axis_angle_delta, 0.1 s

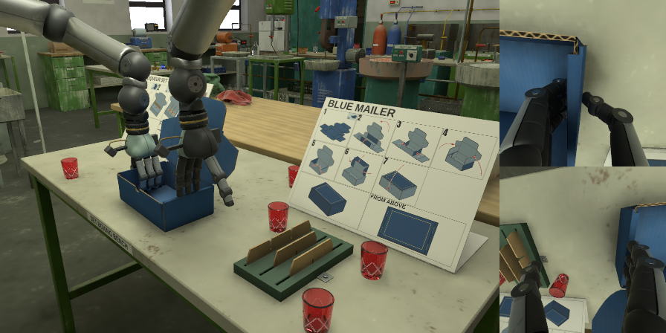R 456 -187 880, 4 -14 -99, 3 99 -14, 126, tips 0 -76 145, 23 74 147, 0 74 146, -23 74 147. L 463 102 815, 2 -1 -100, 1 100 -1, 4, tips 0 6 142, 23 -16 146, 0 -16 146, -23 -16 147. Base. Camera -22 -822 1220, 65 68 -33, 72 -69 -1

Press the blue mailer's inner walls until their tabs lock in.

right position: -0.1 -0.2 -1.0; rotation: -0.99 -0.07 -0.09 4.0; thumb: 0.0 0.0 0.0; index: 0.0 -0.1 0.0; middle: 0.0 -0.1 0.0; ring: 0.0 -0.2 0.0
left position: 0.1 0.0 -0.9; rotation: -0.19 0.95 0.24 0.1; gripper: 0.0; thumb: 0.0 -0.9 -0.5; index: 0.0 1.1 -0.5; middle: 0.0 1.2 -0.5; ring: 0.0 1.2 -0.5
base: 0.0 0.0 0.0
